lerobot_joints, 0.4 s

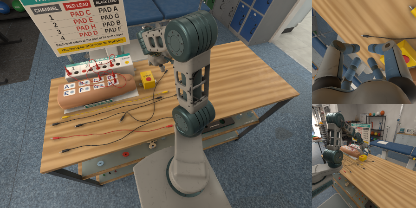R joints 23 -40 11 118 31 27 -86, 641 -102 961, 42 -36 -84, 20 93 -30, 35, tips 0 -27 157, 27 0 158, 0 27 157, -27 0 158. Torso joints 566. Base. Head -18 56. Camera 7 141 1526, 53 -17 -83, -31 -95 0
{"j1.pos": 23.0, "j2.pos": -39.9, "j3.pos": 11.4, "j4.pos": 118.3, "j5.pos": 31.3, "j6.pos": 27.0, "j7.pos": -85.9, "grip.pos": 22, "thumb_x.pos": 0.0, "thumb_y.pos": -27.2, "thumb_z.pos": 157.2, "index_x.pos": 26.9, "index_y.pos": 0.0, "index_z.pos": 157.7, "middle_x.pos": 0.0, "middle_y.pos": 27.2, "middle_z.pos": 157.4, "ring_x.pos": -26.8, "ring_y.pos": 0.0, "ring_z.pos": 157.6, "t1.pos": 565.7, "forward.pos": 0.0, "left.pos": 0.0, "turn_left.pos": 0.0, "pan.pos": -18.1, "tilt.pos": 55.8}

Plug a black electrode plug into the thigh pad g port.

{"j1.pos": 25.8, "j2.pos": -39.2, "j3.pos": 20.9, "j4.pos": 118.3, "j5.pos": 26.6, "j6.pos": 17.5, "j7.pos": -95.5, "grip.pos": 22, "thumb_x.pos": 0.0, "thumb_y.pos": -28.1, "thumb_z.pos": 157.8, "index_x.pos": 27.0, "index_y.pos": 0.0, "index_z.pos": 157.6, "middle_x.pos": 0.0, "middle_y.pos": 27.3, "middle_z.pos": 157.4, "ring_x.pos": -28.0, "ring_y.pos": 0.0, "ring_z.pos": 157.9, "t1.pos": 565.7, "forward.pos": 0.0, "left.pos": 0.0, "turn_left.pos": 0.0, "pan.pos": -18.0, "tilt.pos": 55.8}
